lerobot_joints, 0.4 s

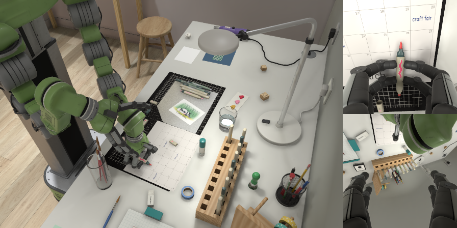R joints 21 -6 94 60 100 -148 -23, 548 -219 309, 58 41 -70, -14 90 41, 126, tips 18 -74 147, 18 74 147, -18 74 147, -18 -74 147. L joints -41 25 28 62 64 -152 -173, 474 -141 -1, 0 0 -100, -13 -99 0, 9, tips 18 13 129, 18 -12 129, -18 -12 130, -18 13 130. Torso joints 539. Base. Camera 887 -674 973, -30 61 -73, 91 41 -4
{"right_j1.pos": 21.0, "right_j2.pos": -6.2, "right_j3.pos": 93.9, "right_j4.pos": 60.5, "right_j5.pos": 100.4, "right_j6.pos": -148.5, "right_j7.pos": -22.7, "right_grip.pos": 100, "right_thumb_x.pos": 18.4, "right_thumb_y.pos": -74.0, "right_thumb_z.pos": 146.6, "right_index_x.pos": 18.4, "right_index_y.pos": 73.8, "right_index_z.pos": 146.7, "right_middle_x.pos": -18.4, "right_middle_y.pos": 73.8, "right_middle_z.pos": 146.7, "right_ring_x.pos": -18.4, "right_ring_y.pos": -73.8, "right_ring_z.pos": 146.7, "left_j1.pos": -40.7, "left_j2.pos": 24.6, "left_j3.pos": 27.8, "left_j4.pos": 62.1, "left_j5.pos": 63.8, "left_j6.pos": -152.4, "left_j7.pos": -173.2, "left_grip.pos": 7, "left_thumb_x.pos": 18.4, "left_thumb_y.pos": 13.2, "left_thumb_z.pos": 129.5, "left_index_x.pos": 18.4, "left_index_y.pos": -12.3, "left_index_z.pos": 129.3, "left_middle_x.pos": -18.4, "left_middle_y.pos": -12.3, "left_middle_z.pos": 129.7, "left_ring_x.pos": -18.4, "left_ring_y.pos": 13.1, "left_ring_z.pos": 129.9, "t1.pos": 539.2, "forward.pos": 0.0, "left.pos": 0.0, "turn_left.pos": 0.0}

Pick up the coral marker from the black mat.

{"right_j1.pos": 21.0, "right_j2.pos": -6.2, "right_j3.pos": 93.9, "right_j4.pos": 60.5, "right_j5.pos": 100.4, "right_j6.pos": -148.5, "right_j7.pos": -22.7, "right_grip.pos": 100, "right_thumb_x.pos": 18.4, "right_thumb_y.pos": -73.8, "right_thumb_z.pos": 146.7, "right_index_x.pos": 18.4, "right_index_y.pos": 73.6, "right_index_z.pos": 146.7, "right_middle_x.pos": -18.4, "right_middle_y.pos": 73.6, "right_middle_z.pos": 146.7, "right_ring_x.pos": -18.4, "right_ring_y.pos": -73.6, "right_ring_z.pos": 146.7, "left_j1.pos": -40.7, "left_j2.pos": 23.9, "left_j3.pos": 30.2, "left_j4.pos": 61.2, "left_j5.pos": 65.6, "left_j6.pos": -154.3, "left_j7.pos": -171.3, "left_grip.pos": 0, "left_thumb_x.pos": 18.4, "left_thumb_y.pos": 4.1, "left_thumb_z.pos": 123.9, "left_index_x.pos": 18.4, "left_index_y.pos": 3.8, "left_index_z.pos": 121.3, "left_middle_x.pos": -18.4, "left_middle_y.pos": 4.0, "left_middle_z.pos": 120.0, "left_ring_x.pos": -18.4, "left_ring_y.pos": -3.6, "left_ring_z.pos": 120.1, "t1.pos": 539.2, "forward.pos": 0.0, "left.pos": 0.0, "turn_left.pos": 0.0}
